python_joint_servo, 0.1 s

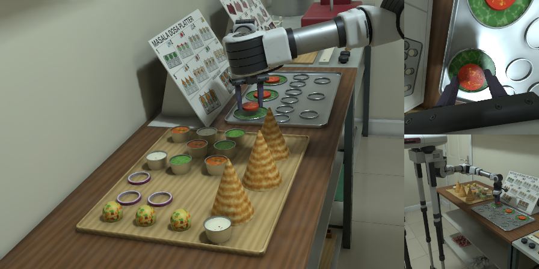R joints -27 83 97 106 99 85 -20, 672 -215 36, 0 0 -100, -87 -50 0, 53. Torso joints 646. Base. Camera 267 1252 631, 33 -85 -41, -94 -32 -10
arm.servo_j([-0.472, 1.445, 1.700, 1.848, 1.730, 1.482, -0.345])
arm.gripper.move(0.053)
torso.move(0.646)
base.move(0.000, 0.000, 0.000)

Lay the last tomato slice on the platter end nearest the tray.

arm.servo_j([-0.468, 1.426, 1.724, 1.838, 1.756, 1.459, -0.345])
arm.gripper.move(0.051)
